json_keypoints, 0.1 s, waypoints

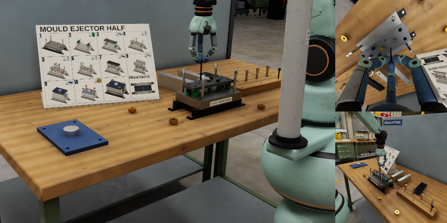R 422 33 1080, -2 -2 -100, 90 43 -2, 6, tips 0 -12 146, 10 6 146, -9 5 146. Base. Camera -540 973 1380, 72 -60 -35, -63 -78 4
{"arm": {"points": [424.4, 35.1, 1199.9, 410.5, 27.1, 1080.3, 434.2, 38.4, 1079.7], "thumb": [0.0, -11.5, 145.6], "index": [10.0, 5.7, 146.1], "middle": [-8.9, 5.4, 145.7]}, "base": [0.0, 0.0, 0.000]}

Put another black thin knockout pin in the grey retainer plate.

{"arm": {"points": [423.2, 36.9, 1198.1, 412.3, 30.7, 1078.3, 430.4, 39.1, 1077.9], "thumb": [0.0, -1.9, 140.7], "index": [-2.6, -1.6, 138.6], "middle": [3.0, -1.6, 137.8]}, "base": [-0.1, 0.1, 0.000]}
